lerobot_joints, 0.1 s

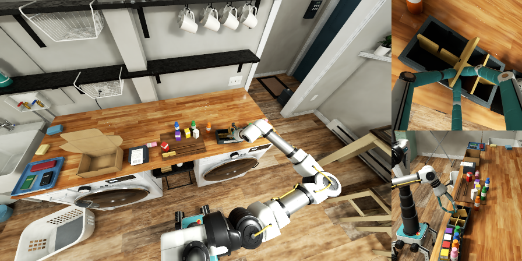R joints 116 82 -107 112 -102 69 -56, 559 -390 1115, 55 -3 -84, -3 -100 1, 7, tips 0 -7 199, 10 6 200, -10 6 200. Torso joints 419. Camera 56 -25 1935, 59 -10 -80, -18 -98 -1
{"j1.pos": 116.2, "j2.pos": 81.6, "j3.pos": -106.5, "j4.pos": 111.7, "j5.pos": -102.2, "j6.pos": 69.2, "j7.pos": -56.1, "grip.pos": 4, "thumb_x.pos": 0.0, "thumb_y.pos": -6.7, "thumb_z.pos": 199.5, "index_x.pos": 9.8, "index_y.pos": 5.9, "index_z.pos": 199.6, "middle_x.pos": -9.7, "middle_y.pos": 5.9, "middle_z.pos": 199.6, "t1.pos": 418.6}

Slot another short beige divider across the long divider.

{"j1.pos": 118.1, "j2.pos": 81.0, "j3.pos": -104.4, "j4.pos": 110.8, "j5.pos": -100.1, "j6.pos": 72.6, "j7.pos": -57.2, "grip.pos": 2, "thumb_x.pos": 0.0, "thumb_y.pos": 8.2, "thumb_z.pos": 193.6, "index_x.pos": 6.6, "index_y.pos": -6.4, "index_z.pos": 196.2, "middle_x.pos": -7.1, "middle_y.pos": -4.1, "middle_z.pos": 197.1, "t1.pos": 418.6}
